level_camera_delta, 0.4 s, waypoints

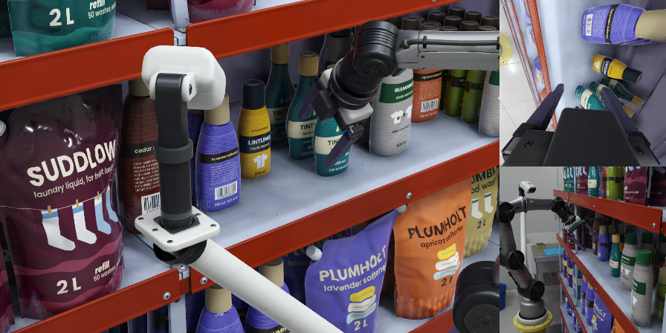R 103 519 1149, -24 77 59, -44 -63 64, 74. Camera 646, 0 44 90, 100 0 0

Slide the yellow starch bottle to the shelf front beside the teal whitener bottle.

R487492515478526547500
